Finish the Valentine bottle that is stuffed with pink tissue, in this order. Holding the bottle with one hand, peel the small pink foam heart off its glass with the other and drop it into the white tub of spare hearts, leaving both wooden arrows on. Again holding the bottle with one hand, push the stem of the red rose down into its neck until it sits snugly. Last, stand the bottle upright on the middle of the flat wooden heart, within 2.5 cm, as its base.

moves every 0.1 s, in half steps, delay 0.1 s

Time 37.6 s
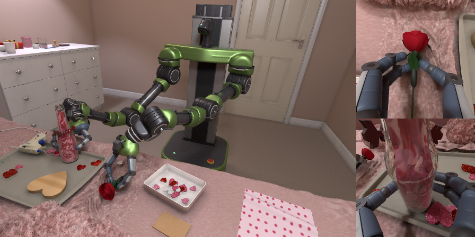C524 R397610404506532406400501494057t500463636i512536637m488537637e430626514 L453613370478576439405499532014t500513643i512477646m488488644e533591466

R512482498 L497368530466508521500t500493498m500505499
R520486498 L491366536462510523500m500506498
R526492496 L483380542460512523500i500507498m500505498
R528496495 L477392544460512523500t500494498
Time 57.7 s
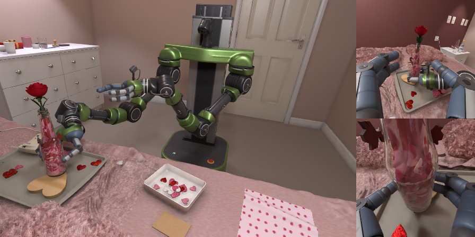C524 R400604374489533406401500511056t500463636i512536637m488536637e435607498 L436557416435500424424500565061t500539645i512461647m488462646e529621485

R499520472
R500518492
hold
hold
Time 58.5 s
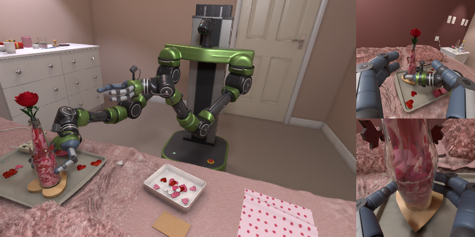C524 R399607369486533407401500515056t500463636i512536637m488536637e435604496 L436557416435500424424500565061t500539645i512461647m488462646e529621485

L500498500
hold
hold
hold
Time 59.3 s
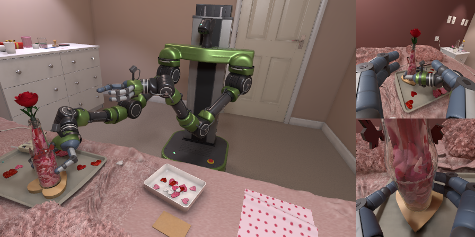C524 R399607369486533407401500515059t500461637i512537638m488537638e435604496 L436557415435500424424500565061t500539645i512461647m488462646e529621485

Rt500497506i500503506m500503506
Rt500495508i500505508m500505508
Rt500487506i500512506m500512506
Rt500483503i500517503m500517503
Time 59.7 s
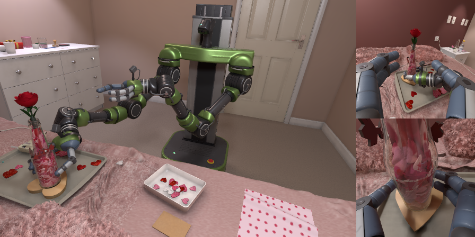C524 R399608369486533407401500515073t500454645i512544646m488544646e435604496 L436557415435500424424500565061t500539645i512461647m488462646e529621485

L502498502
hold
hold
hold
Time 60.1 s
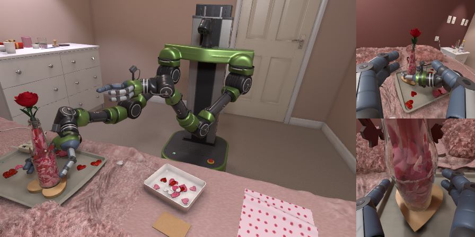C524 R399608369486533407401500515099t500441646i512558646m488558647e435604496 L436557415435500424424500565061t500539645i512461647m488462646e529621485

Ri500501500
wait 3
R504496508
R508488526
R511480550
R513470572502502500500
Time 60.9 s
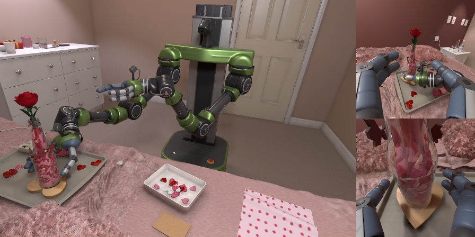C524 R400606372486533407401500515099t500441646i512558646m488558647e436609498 L436557415435500424424500565061t500539645i512461647m488462646e529621485

R516464588506500500500
R518454596514500498500
R518450598520500496500
R514452588522500496500
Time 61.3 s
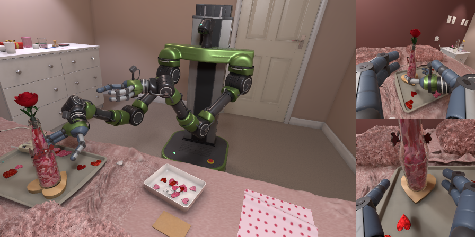C524 R402600387486539409401500515099t500441646i512558646m488558647e436619504 L436557415435500424424500565061t500539645i512461647m488462646e529621485

R513462568520500496500
R507476540
hold
R502494506
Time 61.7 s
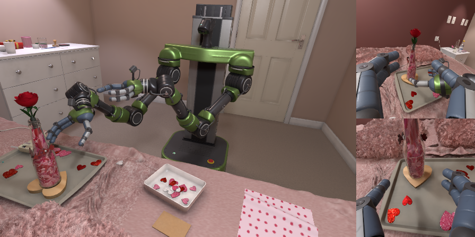C524 R403596396487547413401500515099t500441646i512558646m488558647e435619505 L436557415435500424424500565061t500539645i512461647m488462646e529621485

hold
hold
hold
hold
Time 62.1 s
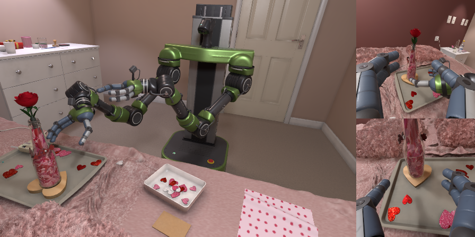C524 R403595396487547413401500515099t500441646i512558646m488558647e435619505 L436557415435500424424500565061t500539645i512461647m488462646e529621485

hold
hold
hold
hold
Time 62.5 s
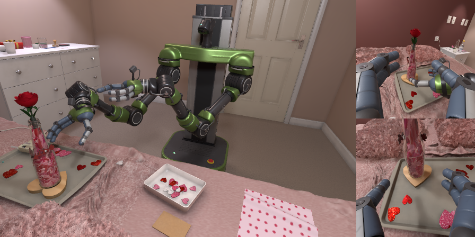C524 R403595396487547413401500515099t500441646i512558646m488558647e435619505 L436557415435500424424500565061t500539645i512461647m488462646e529621485

done
